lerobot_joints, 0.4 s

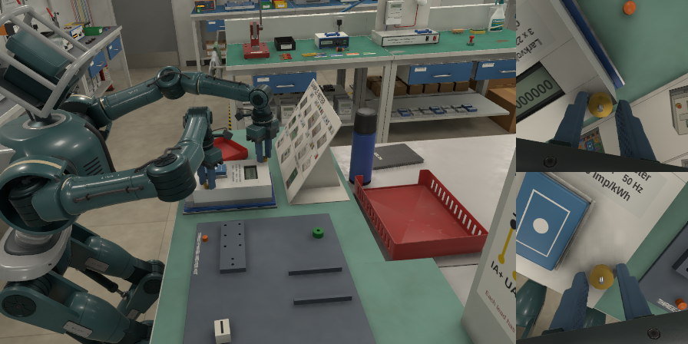R joints 100 16 -91 96 -80 90 -138, 419 -2 94, 0 0 -100, 62 -79 -1, 31. L joints 109 7 -125 45 127 -82 158, 616 118 93, 0 0 -100, 78 62 0, 31. Torso joints 267. Base. Camera 420 -1019 710, 13 85 -51, 98 -18 -5
{"right_j1.pos": 100.1, "right_j2.pos": 15.9, "right_j3.pos": -91.1, "right_j4.pos": 96.1, "right_j5.pos": -79.9, "right_j6.pos": 90.5, "right_j7.pos": -138.0, "right_grip.pos": 28, "left_j1.pos": 108.8, "left_j2.pos": 7.0, "left_j3.pos": -125.3, "left_j4.pos": 44.9, "left_j5.pos": 126.6, "left_j6.pos": -82.0, "left_j7.pos": 157.7, "left_grip.pos": 28, "t1.pos": 267.0, "forward.pos": 0.0, "left.pos": 0.0, "turn_left.pos": 0.0}

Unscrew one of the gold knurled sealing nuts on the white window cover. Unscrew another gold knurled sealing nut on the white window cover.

{"right_j1.pos": 102.7, "right_j2.pos": 15.4, "right_j3.pos": -93.9, "right_j4.pos": 95.8, "right_j5.pos": -77.7, "right_j6.pos": 88.3, "right_j7.pos": -99.1, "right_grip.pos": 28, "left_j1.pos": 107.0, "left_j2.pos": 8.4, "left_j3.pos": -119.5, "left_j4.pos": 45.3, "left_j5.pos": 121.0, "left_j6.pos": -83.9, "left_j7.pos": 119.9, "left_grip.pos": 28, "t1.pos": 266.1, "forward.pos": -0.2, "left.pos": 0.0, "turn_left.pos": 0.0}
